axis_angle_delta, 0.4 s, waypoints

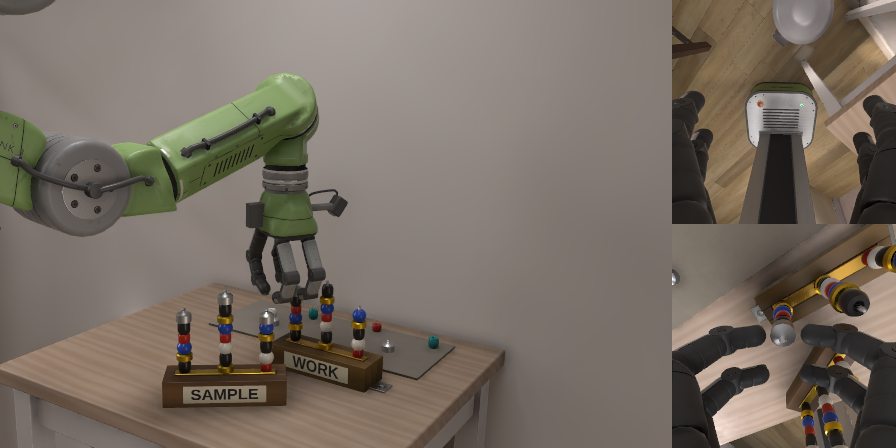R 300 -489 919, 0 0 -100, -94 -33 0, 25, tips 19 -21 131, 18 20 131, -18 20 130, -18 -21 130. L 459 -10 986, 0 0 -100, 0 -100 0, 126, tips 18 74 147, 18 -74 147, -18 -74 147, -18 74 147. Base. Camera -658 -377 1253, 96 -18 -23, -18 -98 3

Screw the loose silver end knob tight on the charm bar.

right position: -0.1 0.0 0.0; rotation: 0.03 0.02 1.00 3.2; gripper: 1.8; thumb: 0.0 0.5 0.0; index: 0.0 -0.5 0.0; middle: 0.0 -0.5 0.0; ring: 0.0 0.5 0.0
left position: 0.0 0.0 0.1; rotation: 0.24 -0.93 -0.28 0.1
base: 0.0 0.0 0.0
